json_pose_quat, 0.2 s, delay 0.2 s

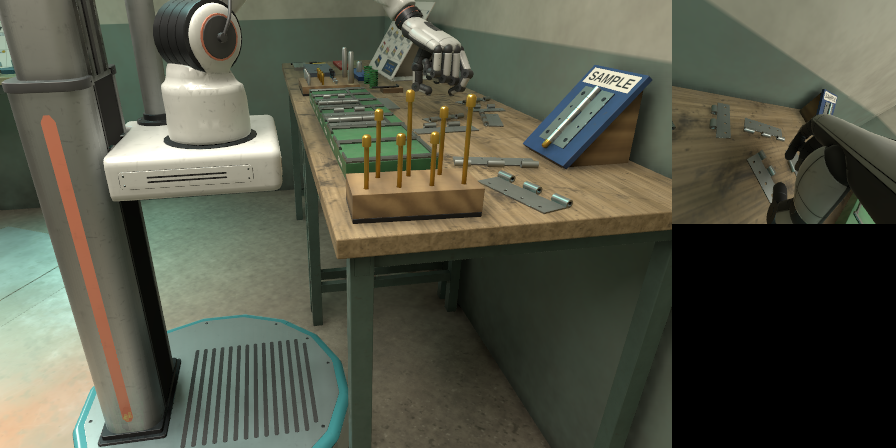R 615 277 879, 1 -10 -99, 67 -74 8, 26, tips 23 34 156, 23 100 158, 9 62 104, -14 57 93, -30 55 84. Base. Camera 166 -906 1118, 13 89 -43, 99 -16 -2
{"arm": {"position": [0.615, 0.277, 0.879], "rotation": [0.049, 0.932, 0.359, -0.015], "gripper": 0.026, "thumb": [0.023, 0.034, 0.156], "index": [0.023, 0.100, 0.158], "middle": [0.009, 0.062, 0.104], "ring": [-0.014, 0.057, 0.093], "little": [-0.030, 0.055, 0.084]}, "base": [0.000, 0.000, 0.000]}

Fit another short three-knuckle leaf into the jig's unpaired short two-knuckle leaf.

{"arm": {"position": [0.609, 0.275, 0.867], "rotation": [0.022, 0.989, 0.146, 0.008], "gripper": 0.027, "thumb": [0.024, 0.033, 0.155], "index": [0.023, 0.100, 0.157], "middle": [0.009, 0.062, 0.105], "ring": [-0.014, 0.057, 0.094], "little": [-0.030, 0.055, 0.085]}}
